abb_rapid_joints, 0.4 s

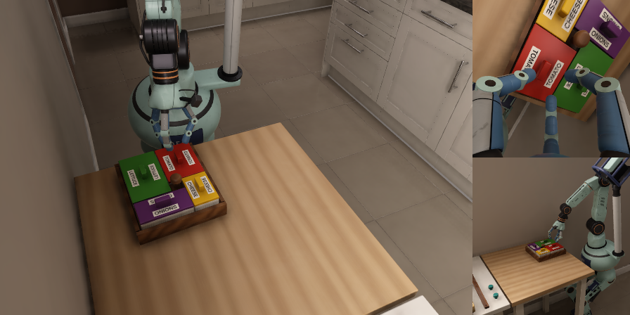R joints 9 -20 141 3 28 69, 302 -50 122, 32 -6 -95, 16 -98 12, 45, tips 0 -33 146, 25 15 147, -25 14 147. Torso joints 147. Base. Camera 1048 -93 744, -71 20 -68, 27 96 0
MoveAbsJ [9.1,-19.6,141.5,2.5,28.0,69.0], vmax, fine, tool0;
g_MoveTo 45.0;
Set_thumb [0.0,-32.9,146.4];
Set_index [25.5,14.9,146.7];
Set_middle [-25.2,14.5,146.6];
Set_torso [146.6];
Set_base [0.0,0.0,0.0];

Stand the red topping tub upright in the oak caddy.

MoveAbsJ [10.6,-35.3,141.5,2.7,43.8,68.0], vmax, fine, tool0;
g_MoveTo 51.5;
Set_thumb [0.0,-34.2,146.4];
Set_index [29.4,17.4,146.6];
Set_middle [-29.0,16.5,146.6];
Set_base [0.1,0.0,0.0];
